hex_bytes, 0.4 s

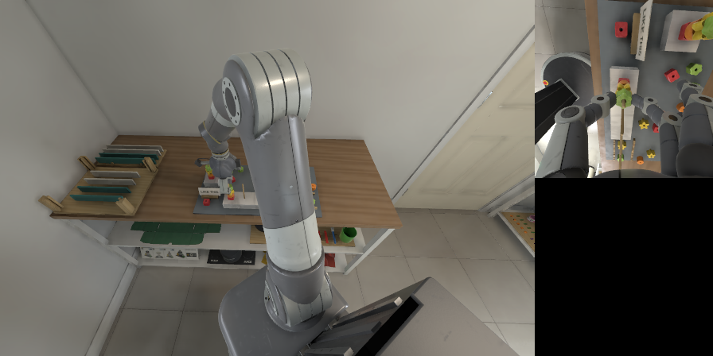R -163 656 528, 0 100 0, 3 0 100, 21, tips 0 -23 175, 30 96 176, 0 21 177, -30 108 171. Base. Head -33 49. Camera 788, 0 75 66, 100 0 0

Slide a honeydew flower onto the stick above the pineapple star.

80980384A800800800F5C8007B481280080080080086C823800800800800800800800800
